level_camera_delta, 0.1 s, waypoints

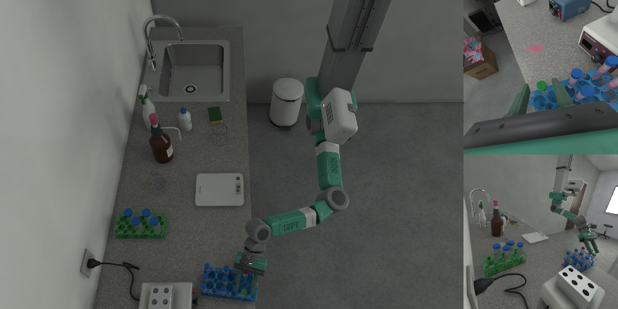R 46 1310 314, -21 65 -73, -96 0 27, 45. Base. Camera 2329, 0 82 57, 100 0 0

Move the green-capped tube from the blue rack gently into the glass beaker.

R497509492500502500500 B500500500
